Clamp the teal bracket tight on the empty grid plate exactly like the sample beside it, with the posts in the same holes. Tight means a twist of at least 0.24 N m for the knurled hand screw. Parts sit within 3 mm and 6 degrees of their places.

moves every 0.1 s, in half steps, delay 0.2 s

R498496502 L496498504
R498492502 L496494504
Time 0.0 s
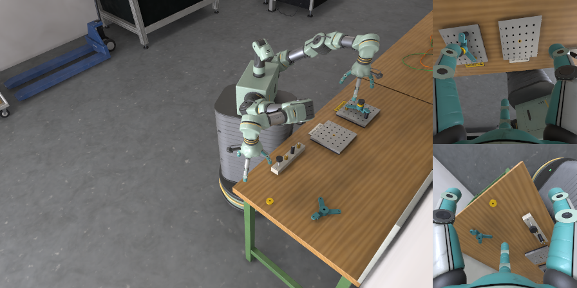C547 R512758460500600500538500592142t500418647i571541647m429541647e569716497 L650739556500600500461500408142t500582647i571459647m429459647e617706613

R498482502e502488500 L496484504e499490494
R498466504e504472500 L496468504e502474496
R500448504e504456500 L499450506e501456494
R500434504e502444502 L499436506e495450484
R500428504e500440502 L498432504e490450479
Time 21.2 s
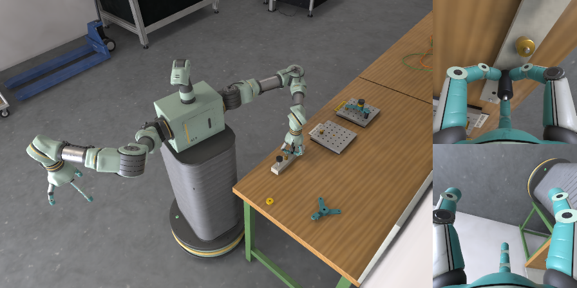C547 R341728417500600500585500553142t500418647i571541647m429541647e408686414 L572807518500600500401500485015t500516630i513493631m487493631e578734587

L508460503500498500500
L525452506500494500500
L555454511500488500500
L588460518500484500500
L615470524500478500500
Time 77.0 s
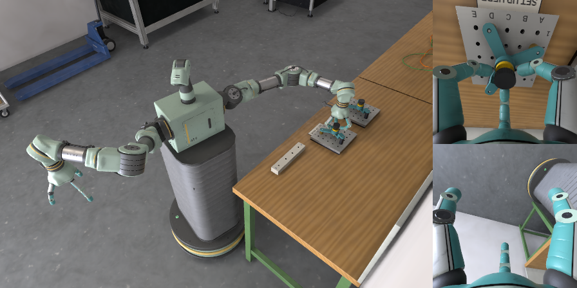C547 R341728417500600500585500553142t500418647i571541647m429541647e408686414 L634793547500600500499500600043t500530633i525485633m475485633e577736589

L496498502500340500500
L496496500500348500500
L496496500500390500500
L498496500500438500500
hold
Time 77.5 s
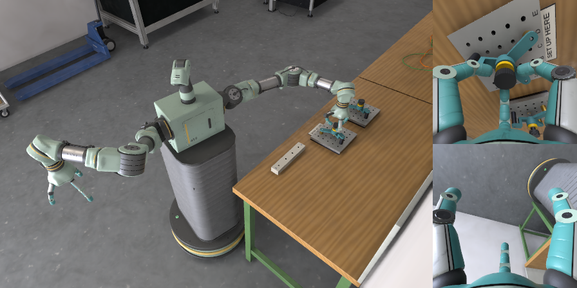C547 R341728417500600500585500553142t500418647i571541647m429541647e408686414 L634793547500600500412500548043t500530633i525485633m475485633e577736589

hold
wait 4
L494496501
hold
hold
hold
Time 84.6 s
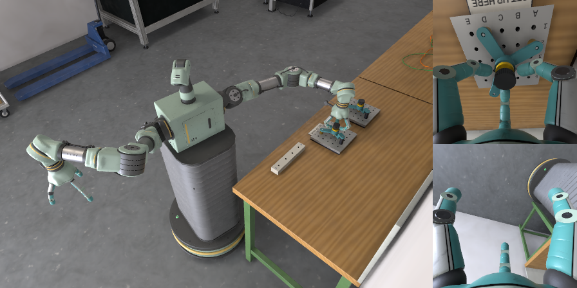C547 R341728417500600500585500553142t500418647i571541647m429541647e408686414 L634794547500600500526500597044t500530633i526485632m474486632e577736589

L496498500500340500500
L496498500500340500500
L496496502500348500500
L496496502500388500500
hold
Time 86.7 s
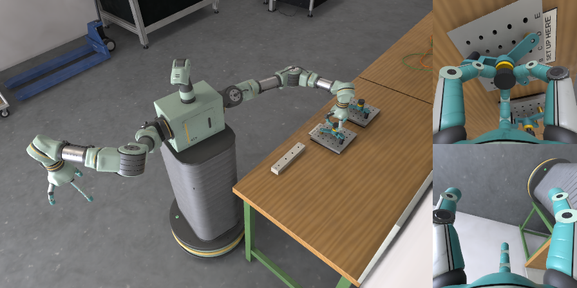C547 R341728417500600500585500553142t500418647i571541647m429541647e408686414 L634794547500600500431500573029t500523632i519489633m480490633e577736589

L496494502500660500500t500489494i482511487m519509487
L496494502500660500500
L496494502500660500500
L496494502500660500500
L496494502500660500500
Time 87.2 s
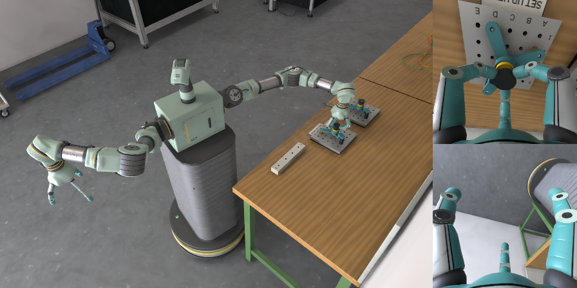C547 R341728417500600500585500553142t500418647i571541647m429541647e408686414 L634794546500600500534500594027t500522631i518490632m481490631e577736589

L496494502498660500500
L498494502498658500500
L498494502498658500500
L498494502500658498500
L498494502500660498500
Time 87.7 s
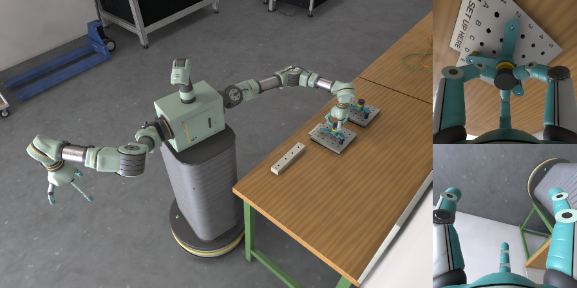C547 R341728417500600500585500553142t500418647i571541647m429541647e408686414 L634794547499600500598501522027t500522631i518489632m481490631e577736589

L498494500500660498500
L498494500500660500500
L498494500500660500500
L498494500500660500500
L496494500500660500500
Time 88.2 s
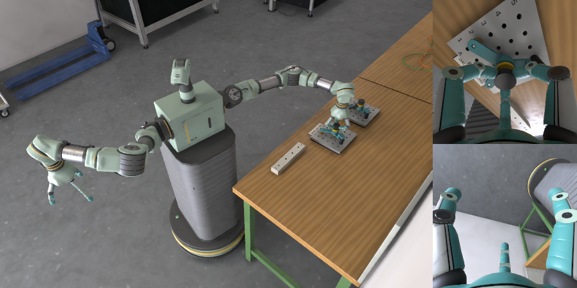C547 R341728417500600500585500553142t500418647i571541647m429541647e408686414 L634794547500600500554500416027t500522631i518489632m481490631e577736589

L496494500500660500500
L496494500500660500500
L496494500500660500500
L496494500500660500500
L496494500500660500500
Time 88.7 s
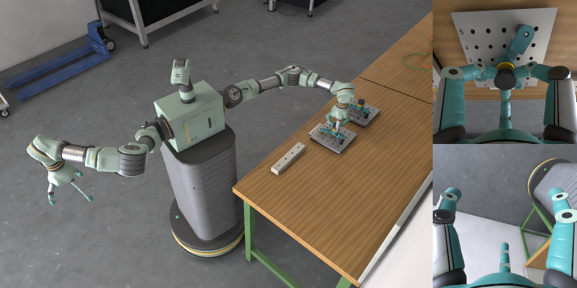C547 R341728417500600500585500553142t500418647i571541647m429541647e408686414 L634794547500600500448500414027t500522631i518490632m481490631e577735589

L496494500500652500500
L496494500500610500500
L496494500500562500500
hold
hold
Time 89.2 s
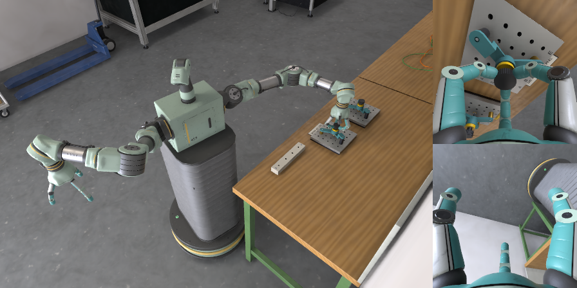C547 R341728417500600500585500553142t500418647i571541647m429541647e408686414 L634794547500600500401500485027t500522631i518490632m481490631e577735589

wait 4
L494492501
hold
hold
hold
L494492501500496500500t500494497i490506494m510505494
L494492501500484500500t500501500i499500500m501500500
L494492501500442500500t500502500i501500500m499500500
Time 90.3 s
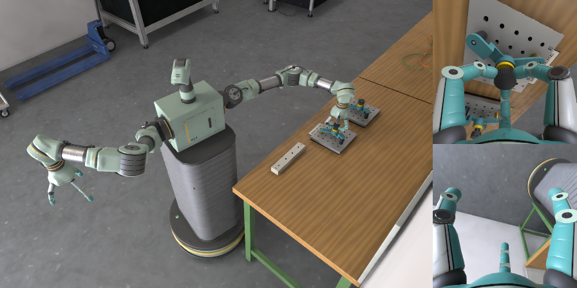C547 R341728417500600500585500553142t500418647i571541647m429541647e407686414 L634794547500600500400500490027t500522631i518489632m481490632e577735589

L494494501500396500500t500503500i502499500m498499500
L496496500500362500500t500504500i502498499m497500499
L496498502500346500500t500505500i504496499m495498499
L498498502500342500500t500504501i504496500m495497500
L498498502500340500500m497497500
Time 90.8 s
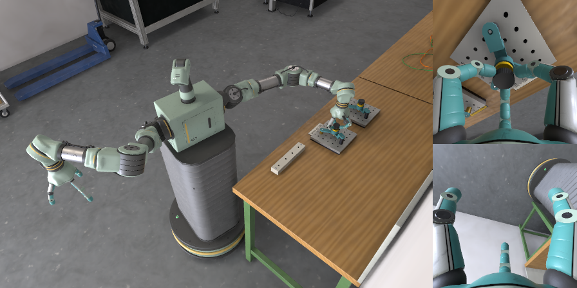C547 R341728417500600500585500553142t500418647i571541647m429541647e408686414 L634794546500600500428500431037t500527631i522487632m477488632e577735589

L498496502500340500500i502499501
L498496500500340500500
L496496500502340500500
L496498500502340500500
L496498500502340500500
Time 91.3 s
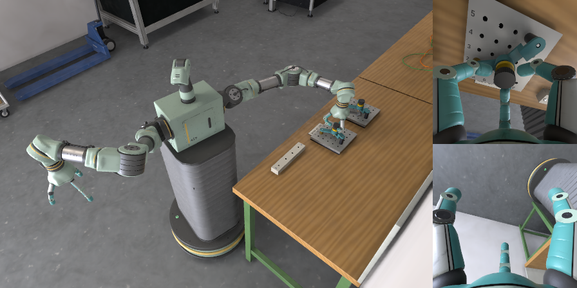C547 R341728417500600500585500553142t500418647i571541647m429541647e408686414 L634794547500600500530500405044t500530632i526485633m474485632e577735589

L496498500500340498500
L496498502500340500500
L498496502500340498500
L498496502500338500500
L496498500500338500500
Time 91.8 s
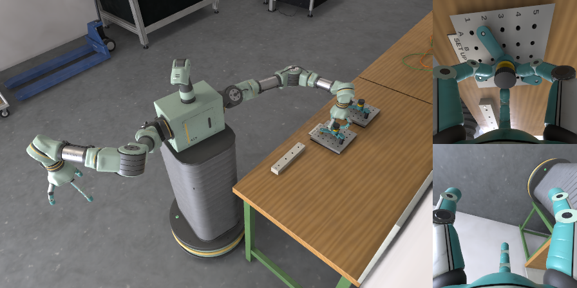C547 R341728417500600500585500553142t500418647i571541647m429541647e408686414 L634794547500600500597500474044t500530632i526485633m474485632e577736589

L496496500500340500500
L496496500500340500500
L496496502500340500500
L498498500500340500500
L498498502500340500500
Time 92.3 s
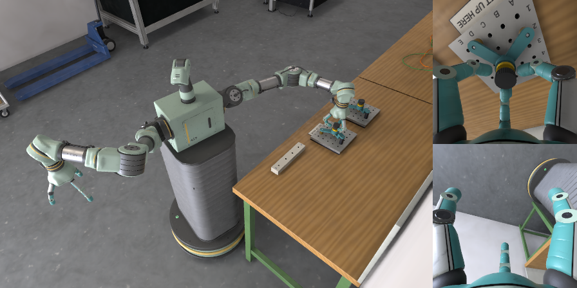C547 R341728417500600500585500553142t500418647i571541647m429541647e408686414 L634794547500600500556500583044t500530632i526485633m474485632e577736589

L498498500500340500500
L496498502500340500500
L496496500500340500500
L496496502500340500500e504498500
L496496500500348500500
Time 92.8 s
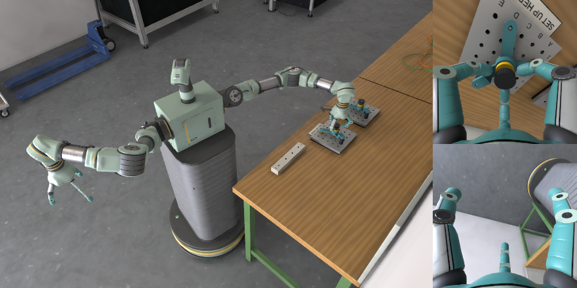C547 R341728417500600500585500553142t500418647i571541647m429541647e408686414 L634794547500600500460500592044t500530632i526485633m474485632e577737589

L496496502500390500500
L496498500500438500500
hold
hold
hold
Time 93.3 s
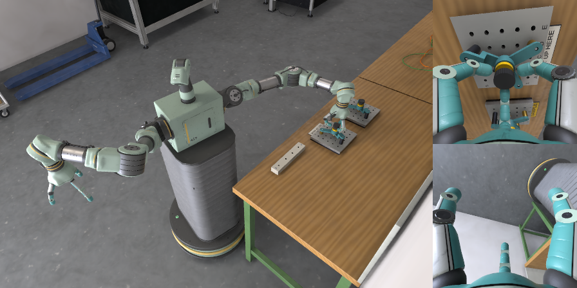C547 R341728417500600500585500553142t500418647i571541647m429541647e408686414 L634794547500600500406500534044t500530632i526485633m474485632e577736589

L498496502
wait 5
L498500500
hold
hold
hold
